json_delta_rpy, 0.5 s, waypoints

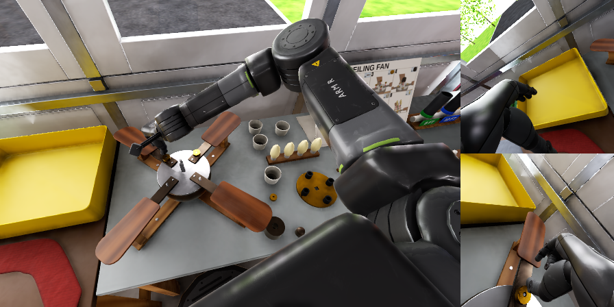R 542 -23 131, 11 4 -99, 93 35 11, 19, tips 15 25 123, 15 74 125, 6 44 74, -10 40 66, -21 39 59. L 447 352 324, 0 0 -100, -100 0 0, 96, tips 15 12 123, 21 -106 124, 4 -106 125, -13 -107 122, -28 -104 102. Base. Head -28 52. Camera 61 -32 648, 54 -29 -79, -47 -88 1

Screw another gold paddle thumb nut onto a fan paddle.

{"right": {"position": {"x": -25.5, "y": -6.8, "z": -0.7}, "rotation": {"roll": 0.0, "pitch": -0.1, "yaw": 7.5}, "grip": 0.27, "thumb": {"thumb_x": -2.8, "thumb_y": -7.5, "thumb_z": 0.8}, "index": {"index_x": -0.1, "index_y": -0.3, "index_z": 0.0}, "middle": {"middle_x": -0.1, "middle_y": 0.1, "middle_z": 0.3}, "ring": {"ring_x": 0.0, "ring_y": 0.1, "ring_z": -0.3}, "little": {"little_x": -0.2, "little_y": 0.4, "little_z": -0.4}}, "left": {"position": {"x": -0.6, "y": -0.8, "z": 0.5}, "rotation": {"roll": 0.1, "pitch": -0.1, "yaw": 0.0}}, "base": {"forward": 0.2, "left": -0.2, "turn_left": 0.0}, "head": {"pan": 0.1, "tilt": -0.1}}
